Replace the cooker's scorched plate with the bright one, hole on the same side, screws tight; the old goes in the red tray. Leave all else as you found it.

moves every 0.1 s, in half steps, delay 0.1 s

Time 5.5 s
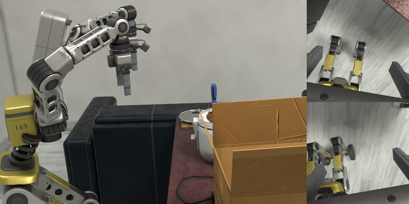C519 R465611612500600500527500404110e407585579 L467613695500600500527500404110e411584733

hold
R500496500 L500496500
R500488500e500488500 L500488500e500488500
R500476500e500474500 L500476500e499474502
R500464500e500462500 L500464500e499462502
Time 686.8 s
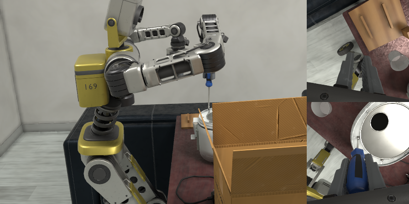C519 R544623667498600502583503444024e538584596 L518643754499600500572500431015e453599783

R500506500500498500500
R500510500
hold
hold
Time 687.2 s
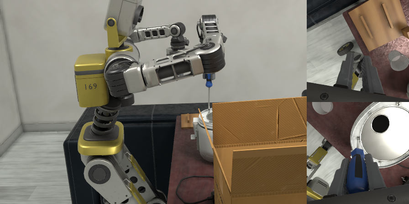C519 R544623667498600503584503445024e538584596 L518643754499600500572500431015e453599783

R500510500499530502500
R500510500497554501500
R496510507492542498500
R492510512488518492500
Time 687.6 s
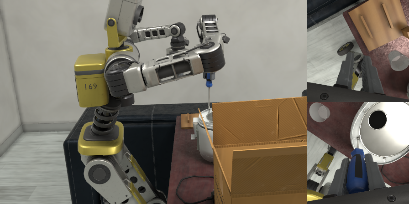C519 R544623667499600502569503427024e538583596 L518643754499600500572500431015e453599783

R493510510491516495500
R497510501498528499500
R503510490507548504500
R507510485511568505500
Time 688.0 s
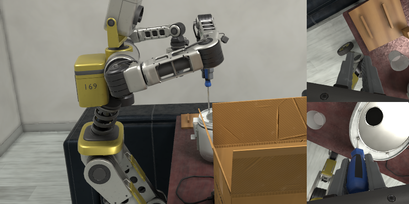C519 R543623668501600499551499414024e537581598 L518643754499600500572500431015e453599783

R505510489507588504500e498496472
R499510496501602503500e495484488
R496510499498610499500
R496510499497612501500
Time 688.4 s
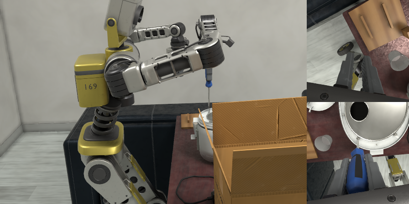C519 R543623667500600503493503400024e537579595 L518643754499600500572500431015e453599783

R496510499499610502500
R496510501499610502500
R496510501497610501500
R495510503499610502500
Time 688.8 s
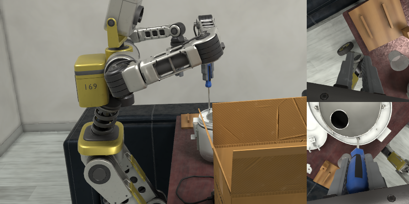C519 R543623667503600502423503437024e536576594 L518643754499600500572500431015e453599783

R495510503499612502500e492478506
R497510503499612502500e491476508
R497510503499610502500e491480508
R497512503499610502500e491482508
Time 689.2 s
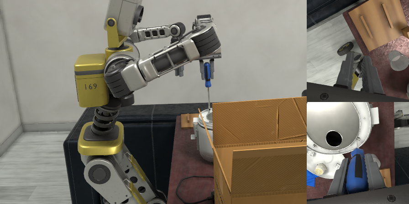C519 R542623668503600499402503522024e533569597 L518643754499600500572500431015e453599783

R499512504501610503500
R499512504502610501500
R501512504500612500500
R501512503500612500500
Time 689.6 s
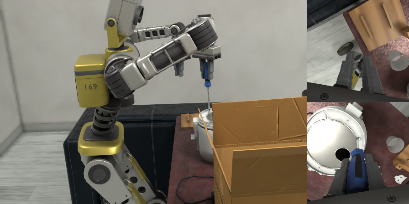C519 R542623668502600498440503580024e531566598 L518643754499600500572500431015e453599783

R503512503500610500500
R503512503500610500500
R504512501500612500500e486476506
R504512499500612500500e484474505
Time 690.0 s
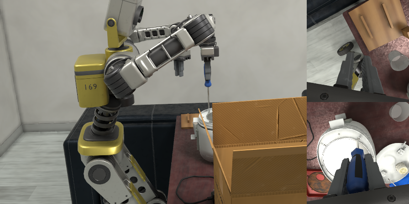C519 R543623669499600497526503596024e528560600 L518643754499600500572500431015e453599783

R504512499501610498500
R503512499499608497500
R503512499498598499500
R503512497498580499500
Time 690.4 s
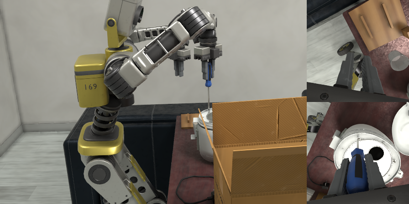C519 R543623669498600499582503558024e525556601 L518643754499600500572500431015e453599783

R503512497500548500500
R501512498
hold
R501512498498502499500
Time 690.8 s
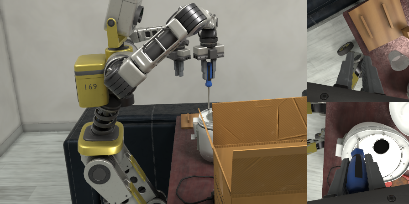C519 R544623669497600500594503533024e524553601 L518643754499600500572500431015e453599783

R501510498498500499500
R501504498498490499500
R501498498499476502500
R501496498499450502500
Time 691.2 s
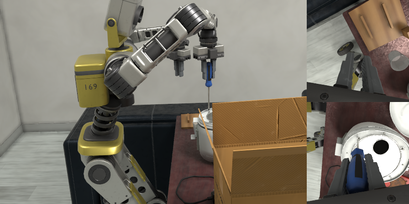C519 R543623669498600499593503538024e524553602 L518643754499600500572500431015e453599783

R500496500502424501500
R498498499504404501500
R499500497504392501500
R499500496504388501500
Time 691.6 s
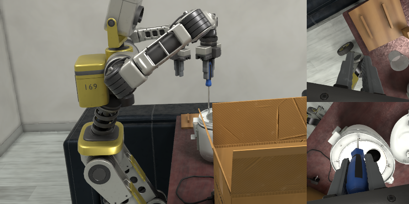C519 R543622668497600499546502589024e528559599 L518643754499600500572500431015e453599783

R499500497504388501500
R501500498504386499500e513522492
R501500498504386499500
R501500498504386501500
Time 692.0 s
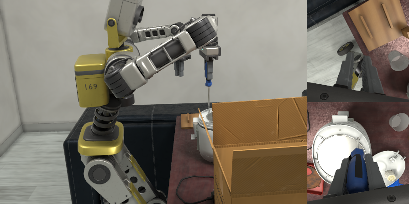C519 R543622668498600500464499593024e531565597 L518643754499600500572500431015e453599783

R501502498504388501500
R503502499504388499500
R501500498504386499500
R501500498504386499500
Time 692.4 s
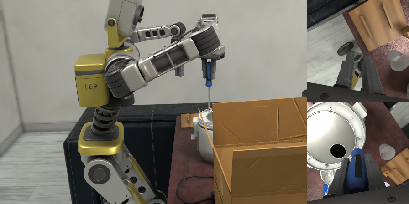C519 R544622667497600501411497545024e533570596 L518643754499600500572500431015e453599783

R503500499504386499500
R503500499503386499500e506518500
R503500499503388499500
R500500500505388497500
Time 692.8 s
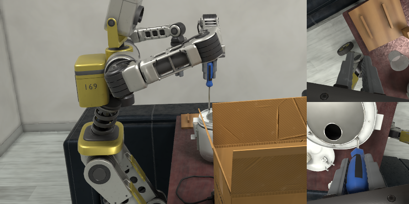C519 R544622667497600501407498463024e535575595 L518643754499600500572500431015e453599783

R500500500504386499500
R500500500503386499500
R501500503503386497500
R499500502503386497500e503512503
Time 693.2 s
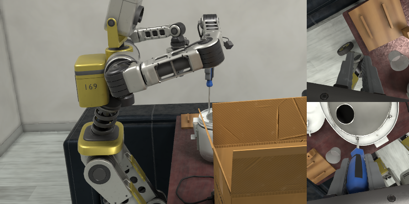C519 R544622667498600502466501406024e537579595 L518643754499600500572500431015e453599783

R500500500503386499500
R500500500503386499500
R499500502503390497500
R499500502503400497500
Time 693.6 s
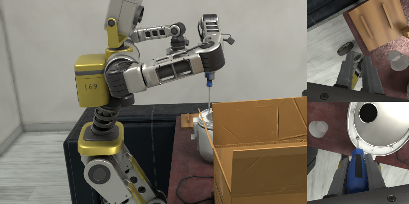C519 R544622667498600502556503417024e538584596 L518643754499600500572500431015e453599783

R497502501503418499500
R499504502500452500500
R500506500500482500500
R500508500
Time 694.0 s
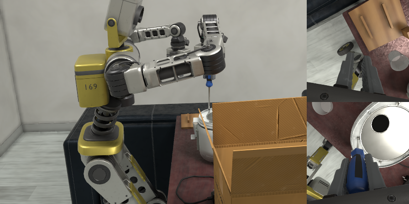C519 R544623667497600502584503445024e538585597 L518643754499600500572500431015e453599783

R500510500
R500510500
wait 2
R498502499
R499496497
R499498497
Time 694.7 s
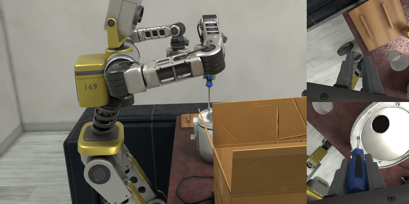C519 R544623667498600502584503445024e538585596 L518643754499600500572500431015e453599783

R500502500
R500508500
R500510500
hold
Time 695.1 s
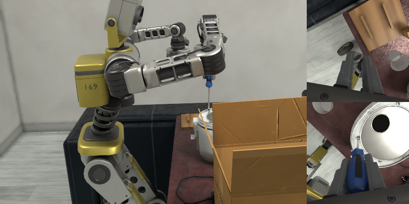C519 R544623667497600502584504445024e538586596 L518643754499600500572500431015e453599783

hold
R502502501
R504498501
hold
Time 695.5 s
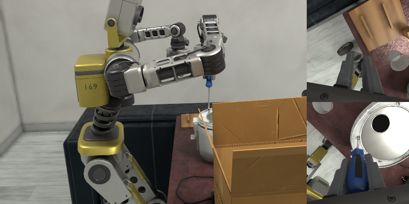C519 R544623667497600502584504445024e538586596 L518643754499600500572500431015e453599783

R500502500
R500508500
R500510500
hold
hold
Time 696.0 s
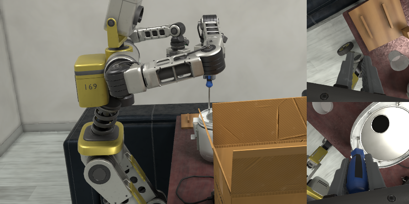C519 R544623667497600503583504445024e538586596 L518643754499600500572500431015e453599783

R502502501
R501496503
R501498503
R500502500
R500508500
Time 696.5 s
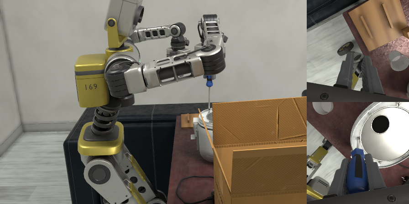C519 R544623668497600502583504445024e538586597 L518643754499600500572500431015e453599783

R500510500
hold
hold
R502510501500518500500
R500510500498534499500e499492497
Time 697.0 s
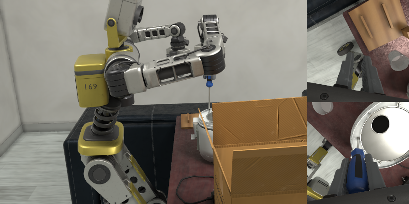C519 R544623668497600502583504445024e538586597 L518643754499600500572500431015e453599783

R496510507493526496500e496480511
R492510512488514492500e494474525
R495510511490524493500e492470519
R499510502499544497500e495480503
